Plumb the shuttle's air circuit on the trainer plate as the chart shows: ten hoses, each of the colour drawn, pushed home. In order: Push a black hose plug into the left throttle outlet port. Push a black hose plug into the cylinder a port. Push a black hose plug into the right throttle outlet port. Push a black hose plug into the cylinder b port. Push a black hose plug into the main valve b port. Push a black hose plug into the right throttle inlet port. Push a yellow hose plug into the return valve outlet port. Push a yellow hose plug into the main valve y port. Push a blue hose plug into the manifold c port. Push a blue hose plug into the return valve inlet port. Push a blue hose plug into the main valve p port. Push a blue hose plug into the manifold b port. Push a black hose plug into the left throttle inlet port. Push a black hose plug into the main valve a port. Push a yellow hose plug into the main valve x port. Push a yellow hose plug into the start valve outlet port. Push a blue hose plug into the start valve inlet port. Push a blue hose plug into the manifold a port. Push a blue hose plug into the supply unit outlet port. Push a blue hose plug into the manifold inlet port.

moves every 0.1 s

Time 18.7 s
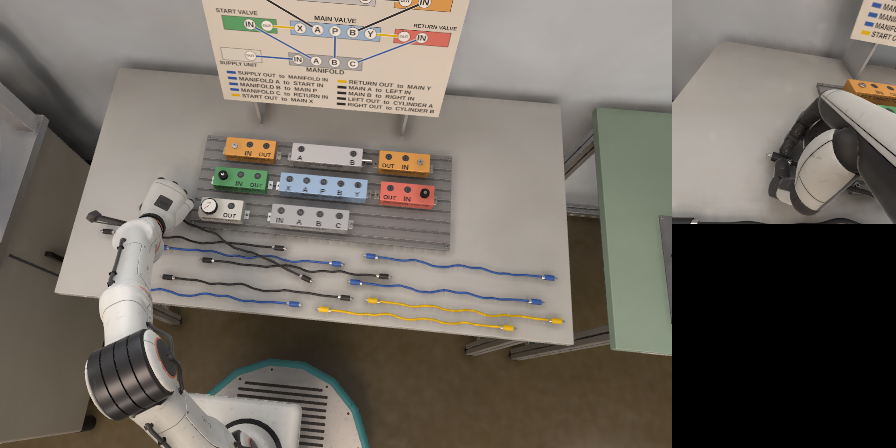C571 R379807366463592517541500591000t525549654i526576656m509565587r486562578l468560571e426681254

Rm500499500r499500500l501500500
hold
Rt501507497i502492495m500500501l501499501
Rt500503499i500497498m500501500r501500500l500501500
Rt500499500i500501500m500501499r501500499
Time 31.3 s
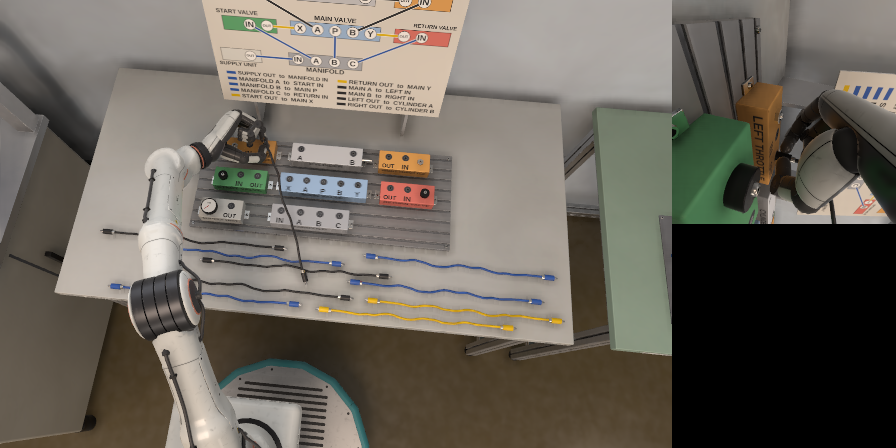C571 R454793405585552504498496600000t524552654i527582657m509564588r486562579l468560572e427705282

Rt499498500i499502500
Rt500495500i499505500m500499502r500499502l501499501
Rt501494500m500499508r499500505l502496504
Rm500497511r500498506l502496508
Rt501499501m499498511r500497510l501498505
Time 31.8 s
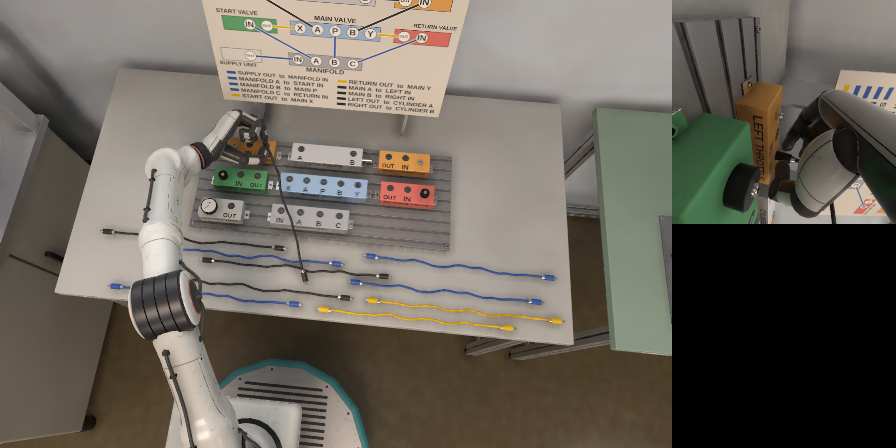C571 R454793405585552504498496600007t524546654i525587657m510562596r486561584l469557576e427705282

R500498499m499500508
R495494499m500501505r500500503l500500502
R488489498m500501503r500500503
R481483494499497499500l501500502
R480481490499494498500l501500502
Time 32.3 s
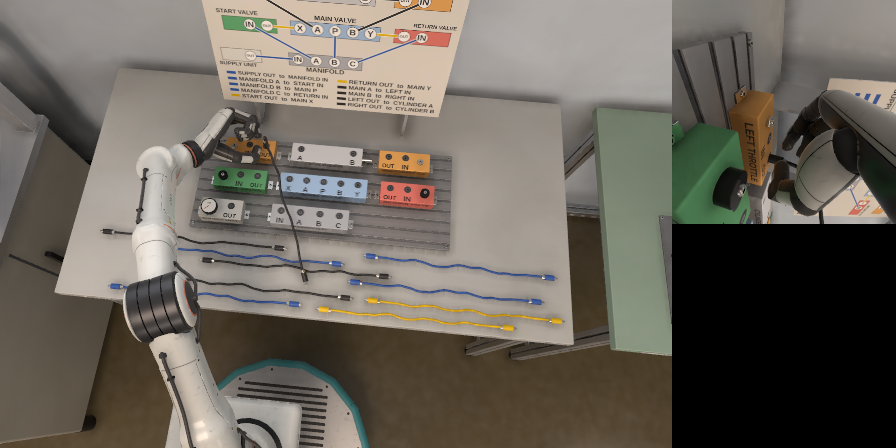C571 R449789404585552505496496600007t524546655i525588657m509562605r486558592l469556581e425704280

R485482482498488498500m500500501r500499502l501500502
R494486474497482497500r500499501l500500503
R500488468496479499500
R502489464494477501500l500499502
R505489460493476503500
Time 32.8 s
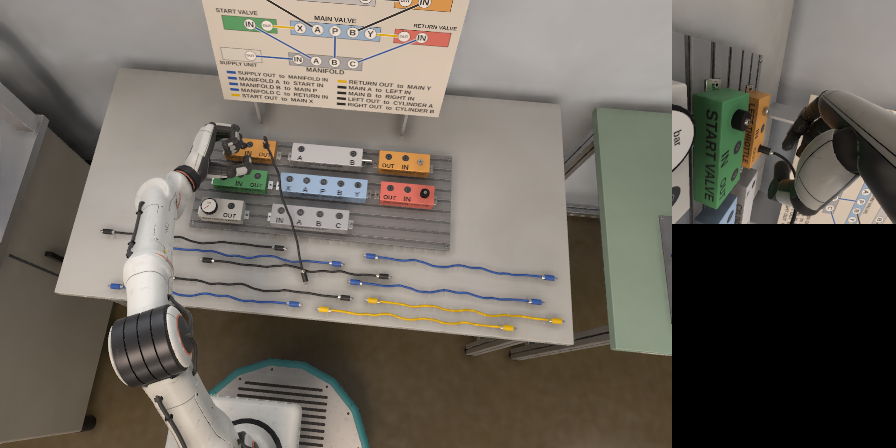C571 R444781392581549531462503593007t524546655i525588657m509562605r486557594l469556584e431684261

R508490457492475505500
R511491456490477506500
R513494457488480507500
R515497457486482507500
R517499458484483505500
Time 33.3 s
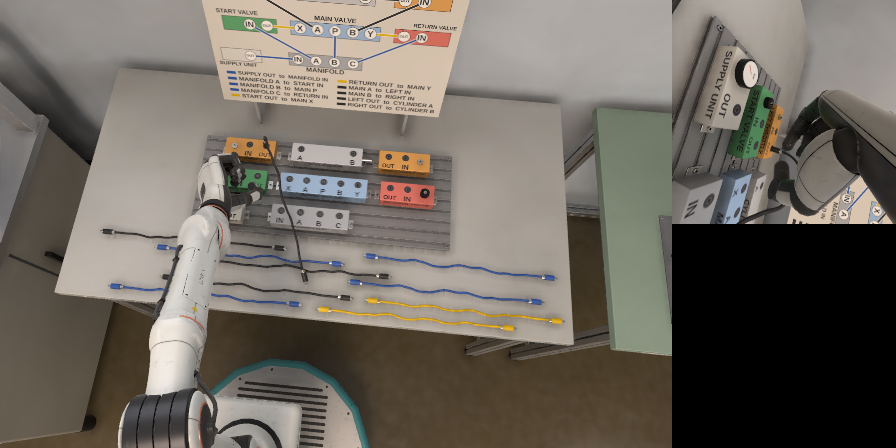C571 R447778370557564552427512567007t524546655i525588657m509562605r486557594l469555585e444670233

R519502460484485505500
R522507461482487504500
R525510462480487503500
R526509464479487503500
R527509465477487503500
